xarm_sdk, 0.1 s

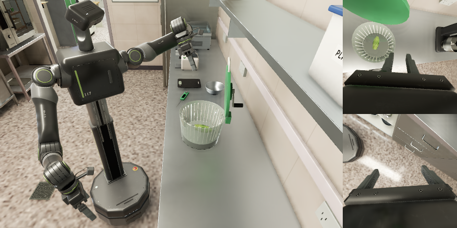R 636 -240 1099, 21 23 -95, 98 1 22, 110. L 413 424 1439, 47 15 -87, 72 -63 28, 31. Camera 1174 -194 1888, -67 42 -61, 54 84 0
right.set_servo_cartesian([635.8, -239.6, 1099.3, 167.1, -12.9, 93.3])
right.set_gripper_position(850)
left.set_servo_cartesian([413.0, 423.6, 1438.7, 162.2, -23.5, 56.3])
left.set_gripper_position(238)

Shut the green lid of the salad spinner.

right.set_servo_cartesian([635.6, -239.7, 1099.4, 167.1, -12.9, 93.3])
left.set_servo_cartesian([417.4, 467.8, 1443.5, 158.7, -18.6, 80.0])
